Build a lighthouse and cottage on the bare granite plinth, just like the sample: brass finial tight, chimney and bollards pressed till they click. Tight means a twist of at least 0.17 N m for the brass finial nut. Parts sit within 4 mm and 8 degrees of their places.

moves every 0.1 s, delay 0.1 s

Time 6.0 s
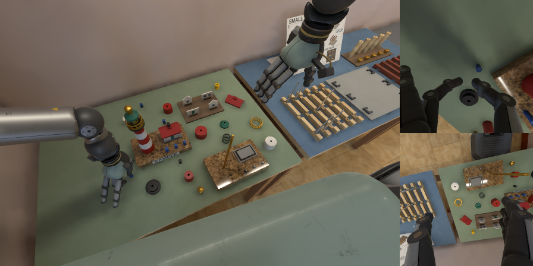C557 R561593348499600499404499472126t500425645i523574647m500574647r477574647e611499295 L432667310499600494518506598014t500518644i523400631m500487645r477400631e381554282 E483557

L497501510501465500500e498506498
L498504509501472500500
L499506508500480500500
L499513505500489500500
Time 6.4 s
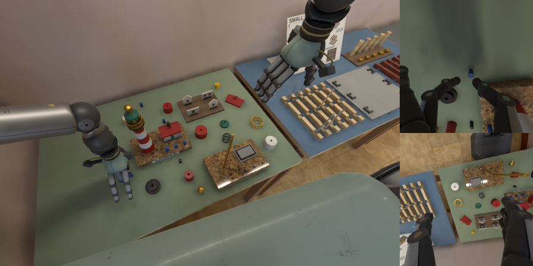C557 R561592348499600499404499472126t500425645i523574647m500574647r477574647e611498295 L431668315502600494475506597023t500521645i523398629m500481647r477398629e380556281 E483557

L500519502500496500500
L500519499
L499515498
L499508499501500500500
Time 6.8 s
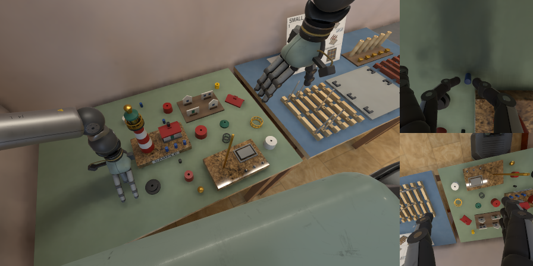C557 R561592348499600499404499472126t500425645i523574647m500574647r477574647e611498295 L431676315503600494471507596023t500521645i523398629m500481647r477398629e382561282 E483557

hold
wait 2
Lt500497500m500504500
L500500499500499500500t500495500m500505500
Lm500505500
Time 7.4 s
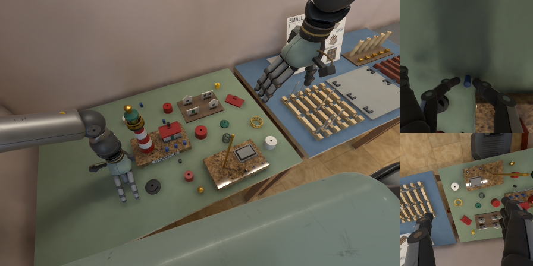C557 R561592348499600499404499472126t500425645i523574647m500574647r477574647e611498295 L431676316503600494471506596021t500520645i523398629m500482647r477398629e382562282 E483557

L500499499500500500500t500495500m500505500
Lt500495500m500505500
Lm500505500
Lt500499500m500503499
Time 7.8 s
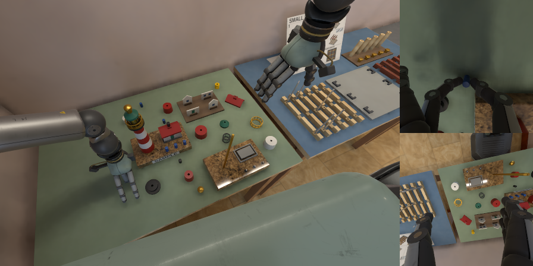C557 R561592348499600499404499472126t500425645i523574647m500574647r477574647e611498295 L431676316503600494471506595011t500515645i523398629m500486647r477398629e382562282 E483557

Lt500496498i500502502m500508496r500502502
Lt500493497i500505504m500512494r500505504
Lt500492496i500506505m500513494r500506505
L500494498t500491496i500506505r500506505
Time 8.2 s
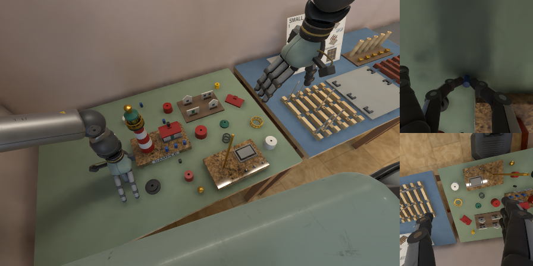C557 R561592348499600499404499472126t500425645i523574647m500574647r477574647e611498295 L431676316503600494471506595009t500515645i523400631m500488646r477400631e382562282 E483557

L501487498i500506505r500506505
L507480495t500492497i500507505r500507505
L517477489500501500500i500507504r500507504
L532479482i500507504r500507504e510491510
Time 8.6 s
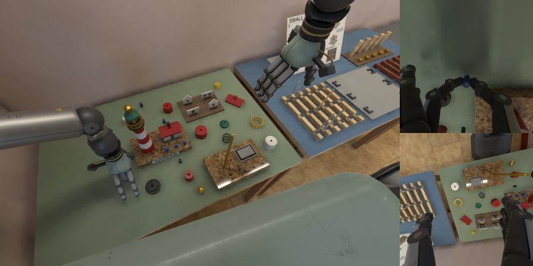C557 R561592348499600499404499472126t500425645i523574647m500574647r477574647e611498295 L433670314503600494471506595009t500514644i523408637m500488646r477408637e381558282 E483557

L546484475500501500500i500507504r500507504e517496516
L553486472500502500500i500507504r500507504e525501521
L554488471500504500500e529503523
L556486472500505500500i500506503r500506503e537502526
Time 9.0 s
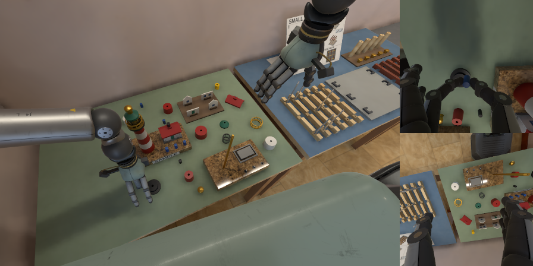C557 R561593348499600499404499472126t500425645i523574647m500574647r477574647e611499295 L453664304502600495474506596009t500514644i523416642m500488646r477416642e391558290 E483557

L555487471499506500500i500506503r500506503e542503526
L555487472500507499500e549496526
L555488472500507499500e558488526
L551490474500507500500
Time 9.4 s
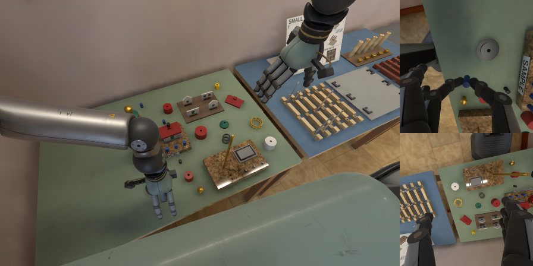C557 R561593348499600499404499472126t500425645i523574647m500574647r477574647e611499295 L477659291502600494483506598009t500514644i523422645m500488646r477422645e413556302 E483557

L544492477500506500500
L531495483
L518497490499502499500e521494504
L507499495
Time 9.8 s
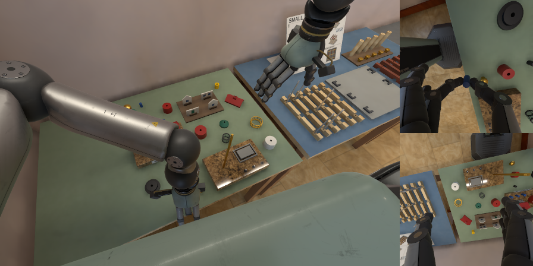C557 R560592348499600499404499472126t500425645i523574647m500574647r477574647e610498295 L493655283501600494490506599009t500514644i523422645m500488646r477422645e428555306 E483557

L501499498
L500499499500500500500
L500499499
hold
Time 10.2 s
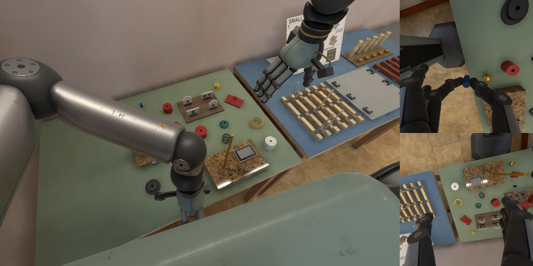C557 R561593348499600499404499472126t500425645i523574647m500574647r477574647e610498295 L495656282502600493491507599009t500514644i523422645m500488646r477422645e430555306 E483557

hold
hold
B501500497
B502500489
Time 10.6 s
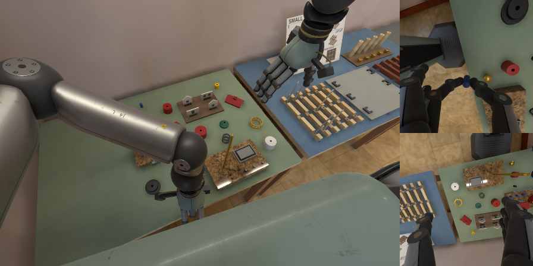C557 R561593348499600499404499472126t500425645i523574647m500574647r477574647e610498296 L495656282502600493491507599009t500514644i523422645m500488646r477422645e430555306 E483557

B505499476
B507498463
B510498452
B512498442
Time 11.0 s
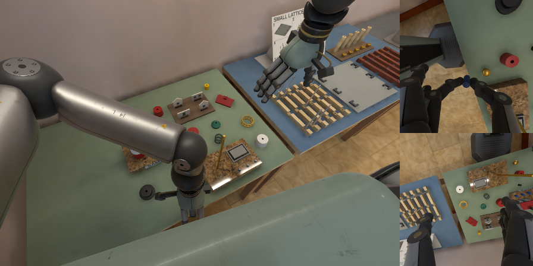C557 R561593348499600499404499472126t500425645i523574647m500574647r477574647e611499296 L495656282502600493491507599009t500514644i523422645m500488646r477422645e430555306 E483557

B513498434
B514497428
B515497425
B515497424
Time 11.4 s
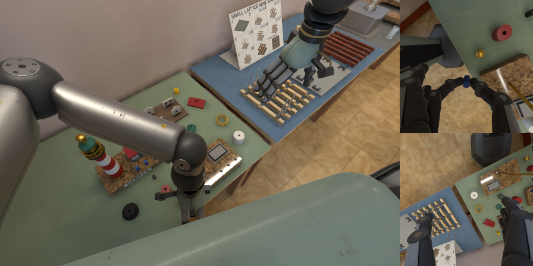C557 R561593348499600499404499472126t500425645i523574647m500574647r477574647e611499295 L495656282502600493491507599009t500514644i523422645m500488646r477422645e430555306 E483557

B515497424
B515497427
B513497434
L498499499501500500500 B512497440
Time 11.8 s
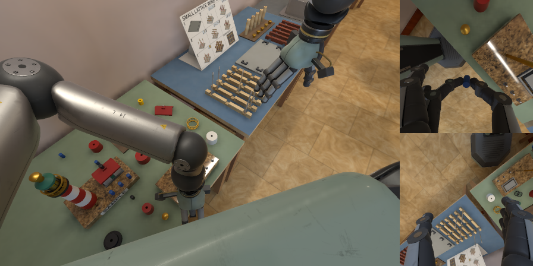C557 R561593348499600499404499472126t500425645i523574647m500574647r477574647e608499297 L495656282502600493491507599009t500514644i523422645m500488646r477422645e428555303 E483557

L499499498 B510498449
B508499461
B505499472
B503499485
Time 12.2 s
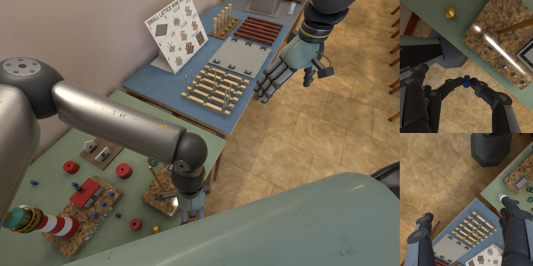C557 R560593348499600499404499472126t500425645i523574647m500574647r477574647e609499296 L494656282501600494491506599009t500514644i523422645m500488646r477422645e429554305 E483557

hold
hold
hold
E508500
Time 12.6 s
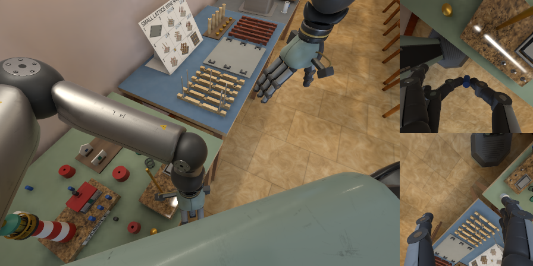C557 R561593348499600499404499472126t500425645i523574647m500574647r477574647e610498295 L495656282502600494491506599009t500514644i523422645m500488646r477422645e430555306 E483557

E531500
E564501
E596501
E617501
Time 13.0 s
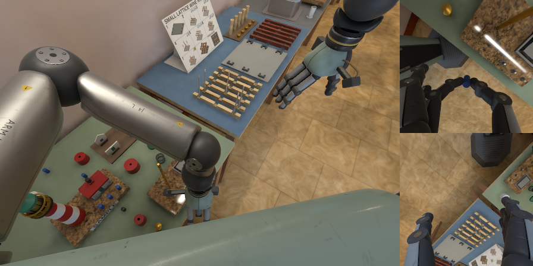C557 R584593332499600500400499493126t500425645i523574647m500574647r477574647e621498270 L505656282500600493512506599009t500514644i523422645m500488646r477422645e447554319 E495557

E621501
E606501
E575500
hold
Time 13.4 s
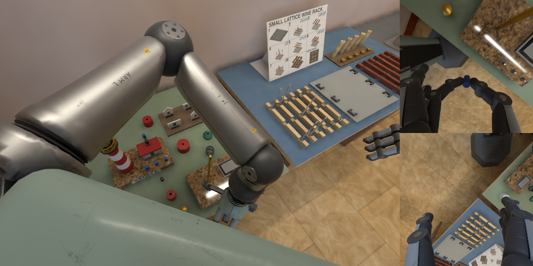C557 R618593288499600500407499536126t500425645i523574647m500574647r477574647e626498216 L525656275497600494553506585009t500514644i523422645m500488646r477422645e488554333 E520557

hold
hold
hold
hold
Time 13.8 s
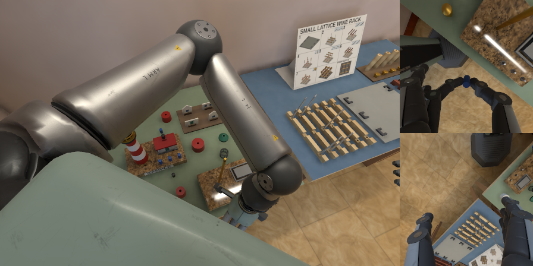C557 R623593276499600500410499545126t500425645i523574647m500574647r477574647e623498204 L529656273497600494561506579009t500514644i523422645m500488646r477422645e498554334 E526557

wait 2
L505499501
L513499503500499500500
L522498506
L527499510500501500500
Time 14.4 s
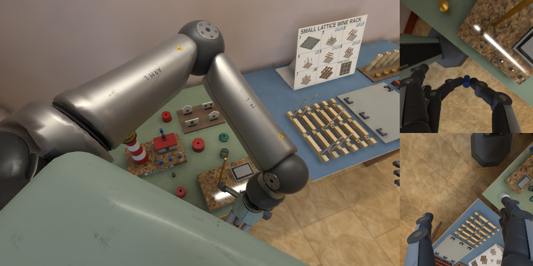C557 R623593276499600500410499545126t500425645i523574647m500574647r477574647e623498204 L535655274497600494560507580009t500514644i523422645m500488646r477422645e500554333 E526557

L527502519500508500500
L522505529500513500500
L509505534
L496504533500499499500
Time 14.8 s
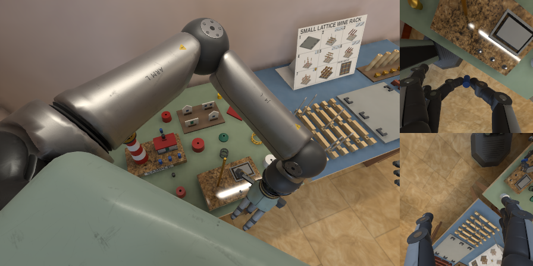C557 R622593276499600500410499545126t500425645i523574647m500574647r477574647e623498204 L544657285495600495569507572009t500514644i523422645m500488646r477422645e499552333 E526557

L489507528500493499500
L486511521500490499500t500491497m500511496
L491514511500493500500
L497514503
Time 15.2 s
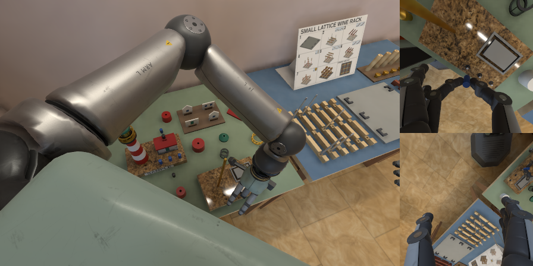C557 R623593276499600500410499544126t500425645i523574647m500574647r477574647e624498203 L541662294497600494561507579009t500514644i523422645m500488646r477422645e492555338 E526557

L499509499
hold
hold
hold
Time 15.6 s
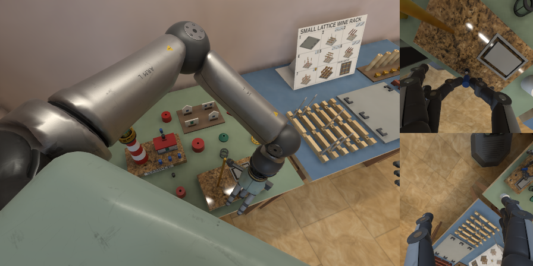C557 R623593276499600500410499545126t500425645i523574647m500574647r477574647e623498204 L540664294496600494561507579009t500514645i523422645m500487647r477422645e492557338 E526557

hold
L499499500
hold
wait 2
L498500500
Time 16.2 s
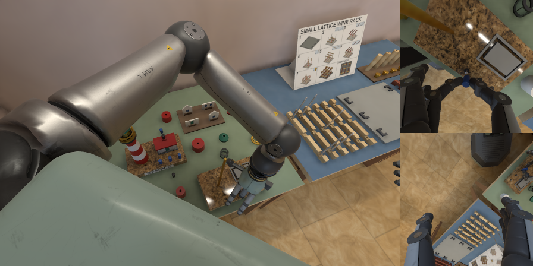C557 R623593276499600500410499545126t500425645i523574647m500574647r477574647e623498204 L541664295497600494561507579009t500514645i523422645m500487647r477422645e492557338 E526557

L496501501499500499500
L494502501
L494503501499500499500
L497503501
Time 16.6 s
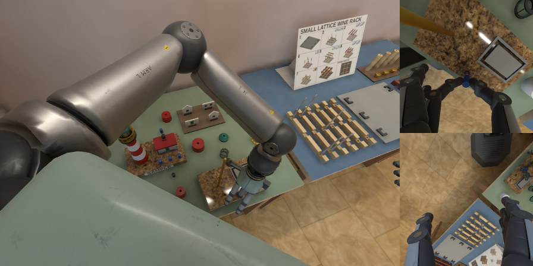C557 R623593276499600500410499545126t500425645i523574647m500574647r477574647e623498204 L539665295498600493561507579009t500514645i523422645m500487647r477422645e490557339 E526557

L499504500
L499504499
L498504499
L498505500
